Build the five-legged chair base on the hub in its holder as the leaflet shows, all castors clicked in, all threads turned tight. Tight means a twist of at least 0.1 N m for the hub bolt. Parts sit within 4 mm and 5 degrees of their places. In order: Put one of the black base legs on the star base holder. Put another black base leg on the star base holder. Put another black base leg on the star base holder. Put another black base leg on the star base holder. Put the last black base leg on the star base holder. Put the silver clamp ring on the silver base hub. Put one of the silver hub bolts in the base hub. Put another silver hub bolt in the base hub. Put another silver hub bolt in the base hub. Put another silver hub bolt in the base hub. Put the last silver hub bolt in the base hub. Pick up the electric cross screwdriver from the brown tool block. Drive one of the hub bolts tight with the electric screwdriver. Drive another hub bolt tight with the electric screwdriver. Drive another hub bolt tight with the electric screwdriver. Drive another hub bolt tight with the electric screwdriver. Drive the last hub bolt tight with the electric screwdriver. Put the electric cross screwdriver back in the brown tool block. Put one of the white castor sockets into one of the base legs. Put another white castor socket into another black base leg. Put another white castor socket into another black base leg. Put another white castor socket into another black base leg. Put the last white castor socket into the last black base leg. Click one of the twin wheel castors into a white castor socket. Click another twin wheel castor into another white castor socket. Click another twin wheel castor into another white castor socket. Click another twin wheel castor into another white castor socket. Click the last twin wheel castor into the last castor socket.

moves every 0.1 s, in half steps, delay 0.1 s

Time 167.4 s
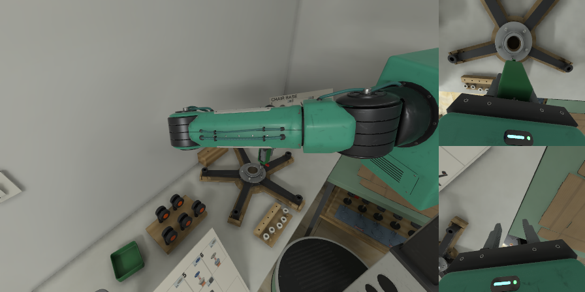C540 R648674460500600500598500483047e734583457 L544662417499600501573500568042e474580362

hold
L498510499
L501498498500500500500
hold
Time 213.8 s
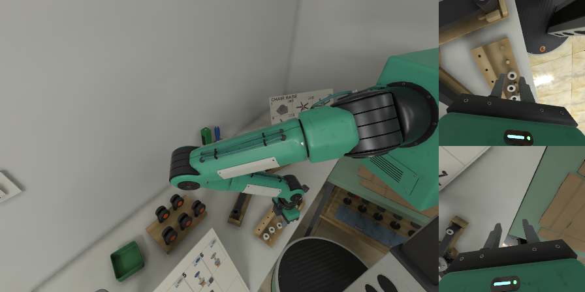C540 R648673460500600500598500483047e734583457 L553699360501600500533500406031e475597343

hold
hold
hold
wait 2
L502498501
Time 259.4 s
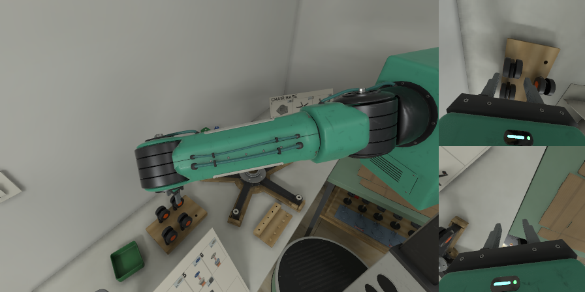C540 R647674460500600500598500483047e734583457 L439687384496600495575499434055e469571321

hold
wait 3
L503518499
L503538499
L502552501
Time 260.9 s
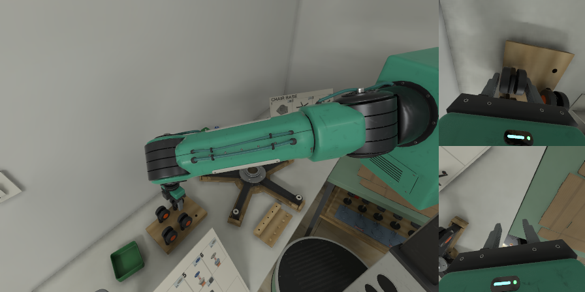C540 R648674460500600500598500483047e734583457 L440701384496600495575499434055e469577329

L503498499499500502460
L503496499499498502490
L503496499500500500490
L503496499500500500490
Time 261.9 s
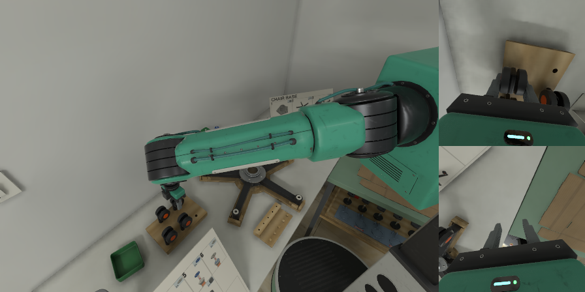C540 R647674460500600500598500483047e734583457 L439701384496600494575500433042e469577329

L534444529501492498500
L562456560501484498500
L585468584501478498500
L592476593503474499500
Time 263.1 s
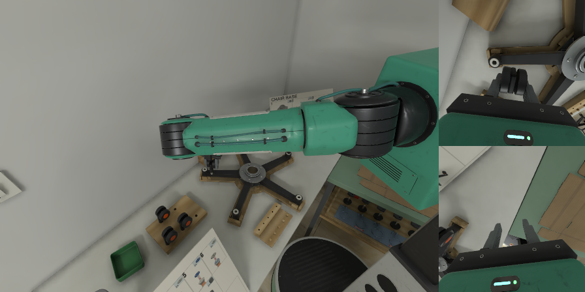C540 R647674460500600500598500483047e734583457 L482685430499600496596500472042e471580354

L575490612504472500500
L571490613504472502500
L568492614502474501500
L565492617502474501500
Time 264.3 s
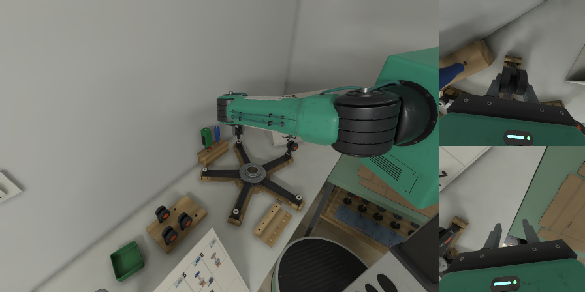C540 R648674460500600500598500483047e734583457 L518684491500600499598500521042e505591406

L499498497
hold
hold
hold
hold
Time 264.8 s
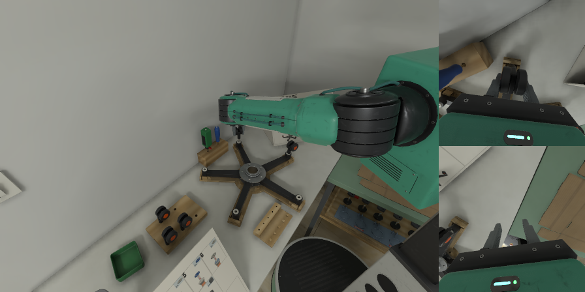C540 R648674460500600500598500483047e734583457 L518684492500600499598500521042e506592407

L498498495
hold
hold
L501496498
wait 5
L501500498
L501504498
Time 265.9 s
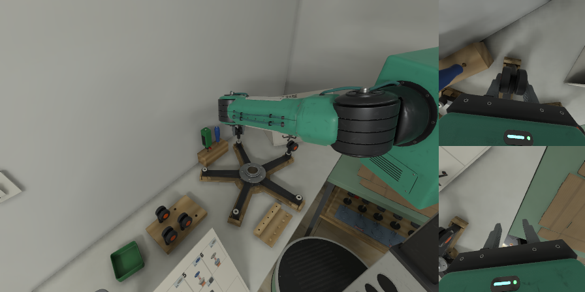C540 R648674460500600500598500483047e734583457 L518684492500600499598500521042e506592406

L502508496
L502508496
L501508498
L501508498
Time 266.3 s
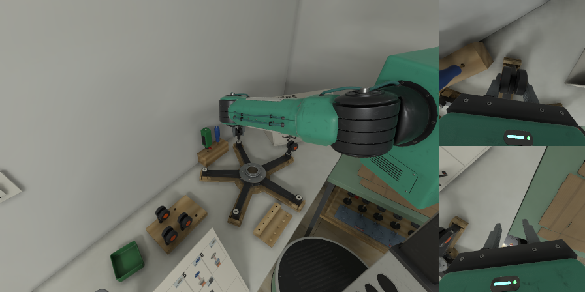C540 R648674460500600500598500483047e734583457 L518686492500600499598500521042e507593407

L501508498
L501508498
L501506498
L500502496
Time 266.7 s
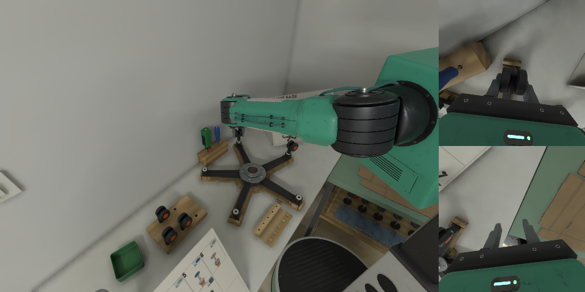C540 R648674460500600500598500483047e734583457 L518689492500600499598500521042e508594407

hold
hold
hold
L501506498
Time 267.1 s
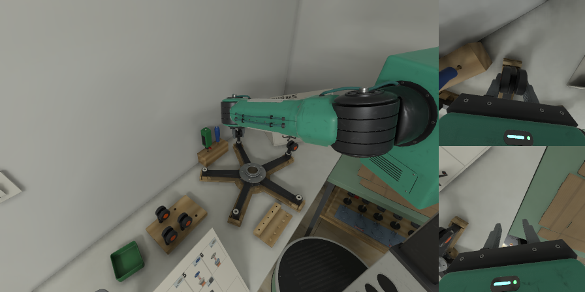C540 R648674460500600500598500483047e734583457 L518689492500600499598500521042e508595407

L501514498
L502518496
L500518496
L500522496
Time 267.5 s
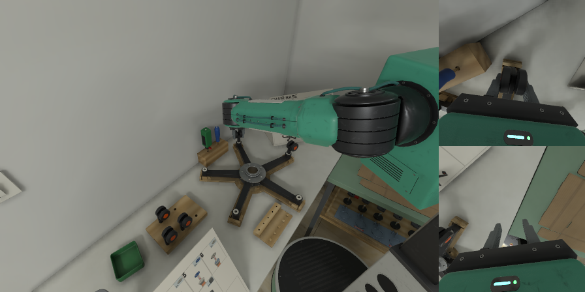C540 R648673460500600500598500483047e734583457 L518691492500600500598500521042e509596407

L500528496
hold
hold
hold
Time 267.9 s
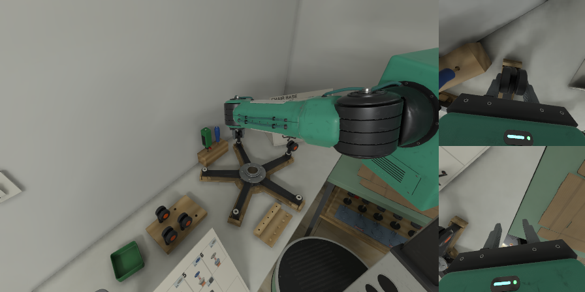C540 R648674460500600500598500483047e734583457 L518691492500600500598500521042e511597408

L502514496
L502504496
L502498496
L502494496e502492505
hold
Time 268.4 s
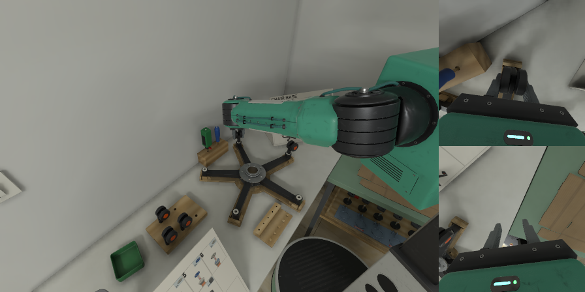C540 R648674460500600500598500483047e734583457 L518691492500600500598500521042e509596407

hold
L501494498
hold
L501494498500500500513
L501496498
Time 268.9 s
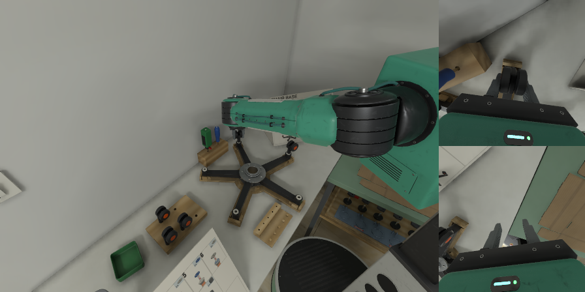C540 R648674460500600500598500483047e734583457 L518691492500600500598500521042e509595407

hold
hold
L500500496
hold
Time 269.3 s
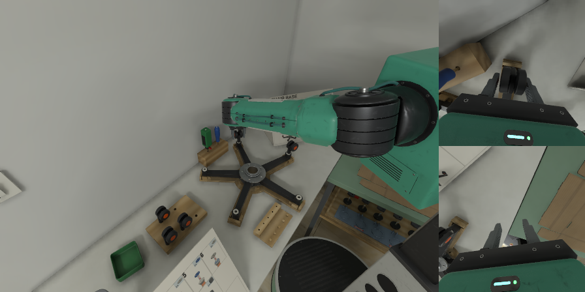C540 R648674460500600500598500483047e734583457 L518690492500600500598500521055e509595408

hold
hold
hold
L501478498
L501456498
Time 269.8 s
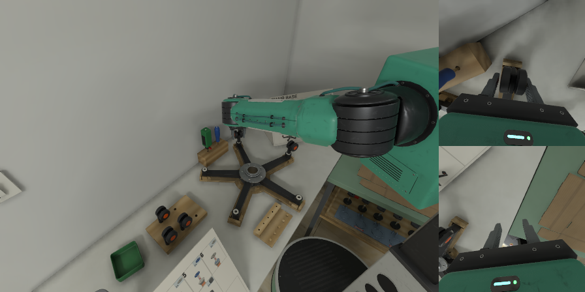C540 R648674460500600500598500483047e734583457 L518691492500600500598500521055e509595407

L501434498
L499430493
L488444471500506500500
L475466445498512499500e449472460
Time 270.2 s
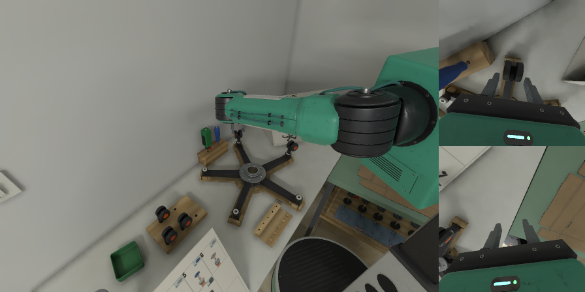C540 R648674460500600500598500483047e734583457 L518678491500600500598500521055e504589405

L456482411498518499500e430476433
L444488387498522499500e420476414
L437492373498524499500e421478401
L438492371496524498500
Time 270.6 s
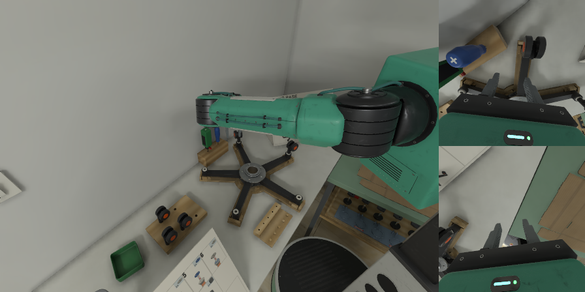C540 R648674460500600500598500483047e734583457 L509675472500600499600500508055e489583392

L438494371496526498500
L441496375498526499500
L439496374498526499500
L439496374498524499500e465474395
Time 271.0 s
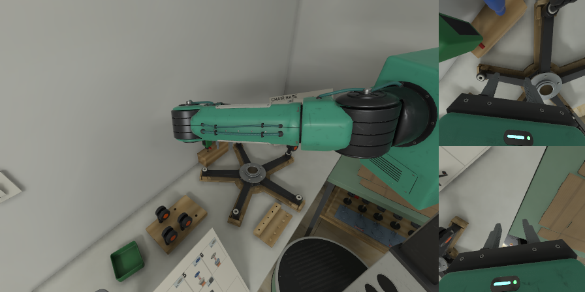C540 R648674460500600500598500483047e734583457 L495674447500600498599500489055e475579368

L440496372496524500500
L441494375497524501500
L441496375497526501500
L439498374498526499500
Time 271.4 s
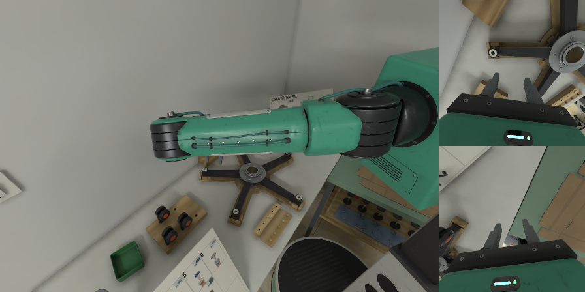C540 R648674460500600500598500483047e734583457 L482673421499600497596500472055e469573345

L439502374498524499500
L441506375497524501500
L441514375497524501500
L443522380497524501500
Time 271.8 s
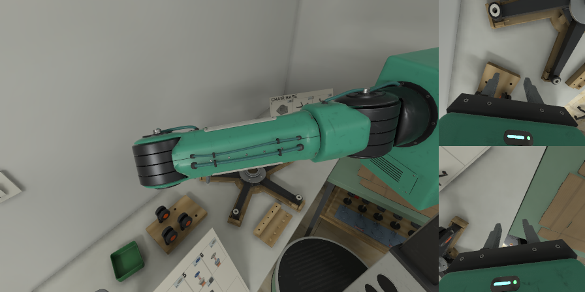C540 R647674460500600500598500483047e734583457 L469674395498600496589500455055e468568321

L443534380497524501500
L447540386499524502500
L452540401499520502500
L460534417499516502500
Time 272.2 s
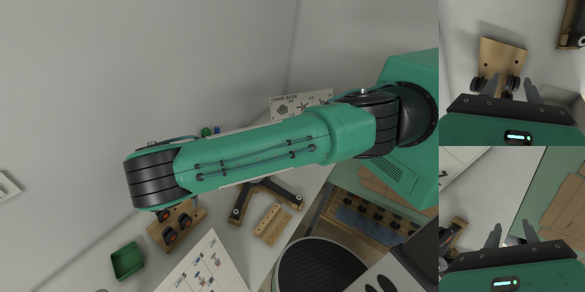C540 R647674460500600500598500483047e734583457 L457682371497600495580500440055e471564307

L473524439499512502500
L482514458499508502500
L491506479
L499500491
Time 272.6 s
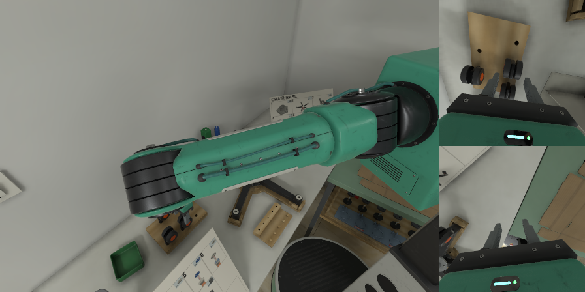C540 R647674460500600500598500483047e734583457 L451687360496600495575500434055e472562303

L503498499500500500500
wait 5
L504496500
hold
hold
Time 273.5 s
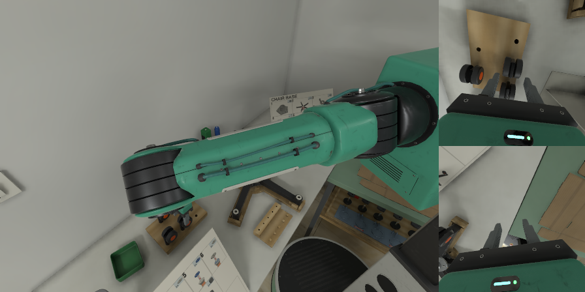C540 R647674460500600500598500483047e734583457 L451687359496600495575500434055e472562303

hold
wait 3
L502518501
L501538503500502500500
L503552503
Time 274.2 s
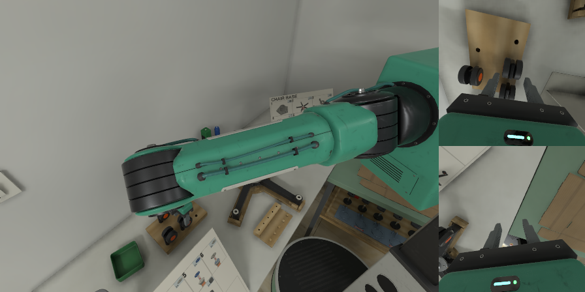C540 R648674460500600500598500483047e734583457 L452690360496600495575500434055e472563304

L501554503
L503542499
L503524499
L503508499
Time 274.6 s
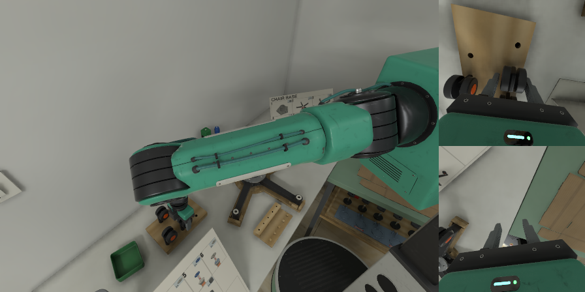C540 R647674460500600500598500483047e734583457 L452700360496600495575500434055e470568311

hold
hold
L501498498500500500460
L501498498500500500460
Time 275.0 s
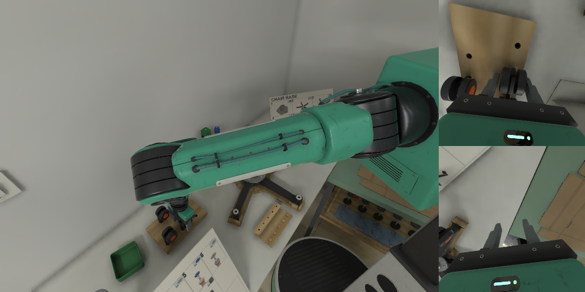C540 R648674460500600500598500483047e734583457 L452701360496600495575500434055e470569312

L503496499500500500460
L503496499500500500490
L503496499500500500490
L503498499499500502490
hold
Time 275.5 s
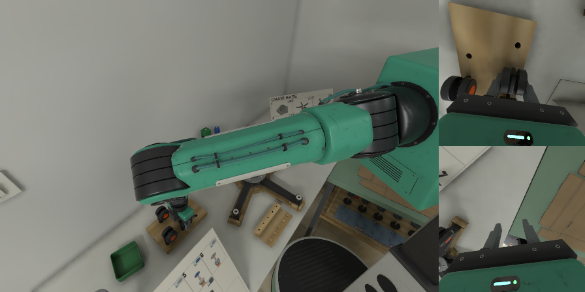C540 R647674460500600500598500483047e734583457 L452701360496600495575500434042e470569312

hold
hold
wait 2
L503474499
L508450501500502500500
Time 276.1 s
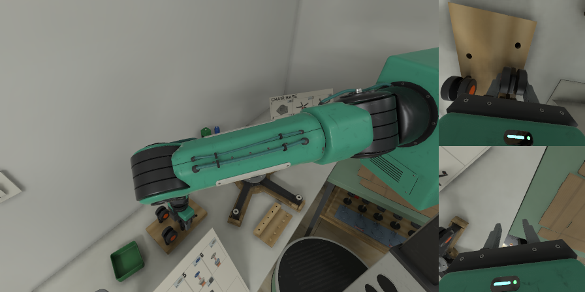C540 R647674460500600500598500483047e734583457 L452701360495600495575500434042e470569312

L540436508501514498500
L578438514501526498500
L606444521501536498500
L619456525501542498500
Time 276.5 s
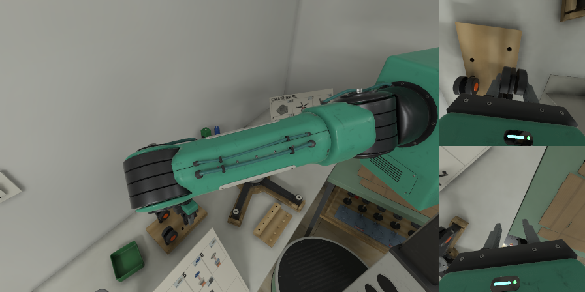C540 R647674460500600500598500483047e734583457 L459690362495600495568500427042e472563305

L628468526501544498500
L630478525501544498500
L630484525501544498500
L632488525502546496500
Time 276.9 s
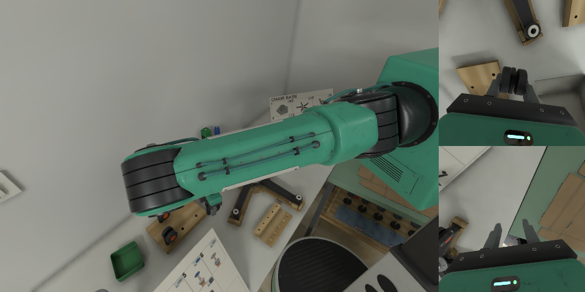C540 R648674460500600500598500483047e734583457 L484683367495600497543500410042e472562303

L632492525502546496500
L632494525501546498500e485540574
L632496525499546497500e486544594
L629496528501546498500
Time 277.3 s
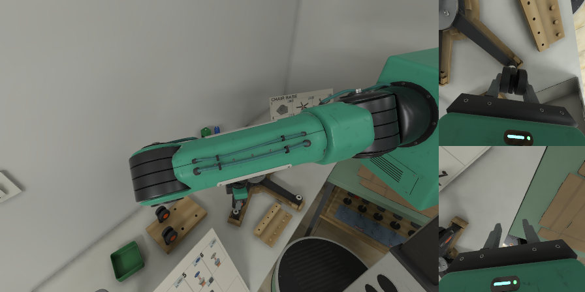C540 R648674460500600500598500483047e734583457 L511682372496600499511500401042e470569313

L631500523499546497500
L635500524499546497500
L635500524499544497500
L633500524500544496500e538574641
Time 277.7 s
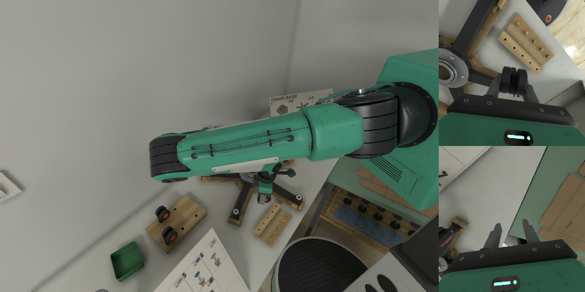C540 R648674460500600500598500483047e734583457 L538681378497600500478500402042e469581337

L630502525500546496500e552570644
L628502524501546498500e567570644
L615504521501540498500e575562625
L595506517499532497500
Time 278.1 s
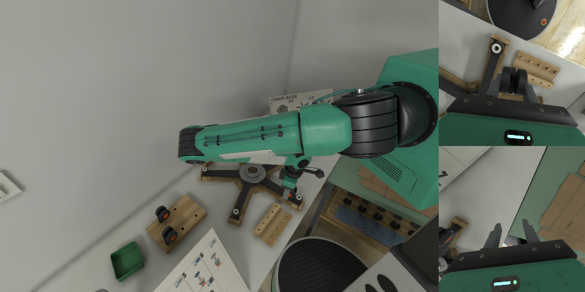C540 R648674460500600500598500483047e734583457 L565682383499600501448500415042e480596366

L565510511499522497500
L539510505500514500500
L517508500
hold
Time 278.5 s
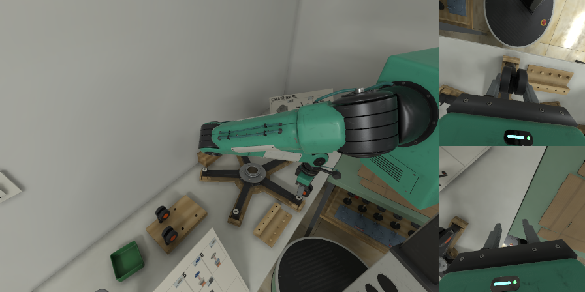C540 R648674460500600500598500483047e734583457 L580684386499600500434500425042e491604381

hold
hold
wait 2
L499498497
hold
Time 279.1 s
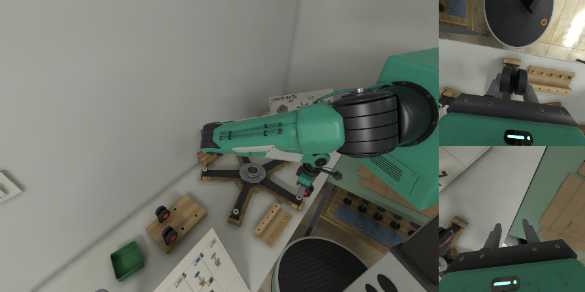C540 R648674460500600500598500483047e734583457 L581684386499600500433500426042e491605382

L499500497
hold
hold
hold
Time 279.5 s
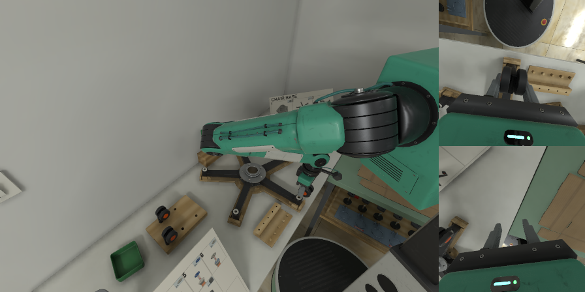C540 R648674460500600500598500483047e734583457 L580685386499600500433500426042e491605381

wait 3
L501502498
L501504498
L502504496
L502504496
L501506498
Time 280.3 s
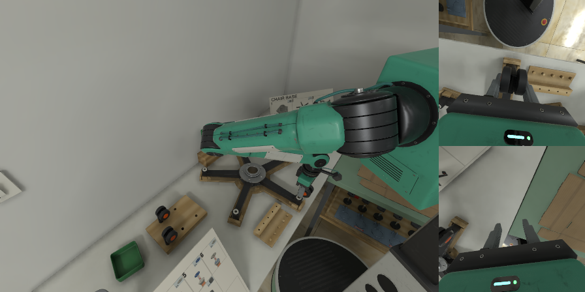C540 R648674460500600500598500483047e734583457 L580685386499600500433500426042e491605381

L501508498
L501510498
L501510498
L501510498
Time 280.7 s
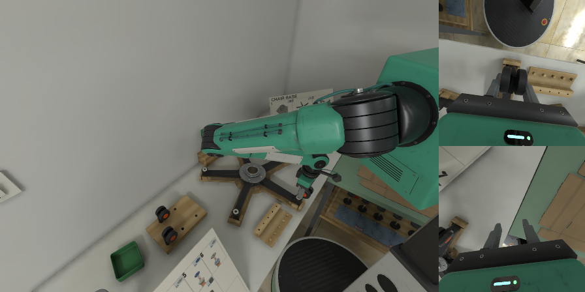C540 R648674460500600500598500483047e734583457 L581687386500600500433500426042e492606381

L499508497
hold
hold
L501498498
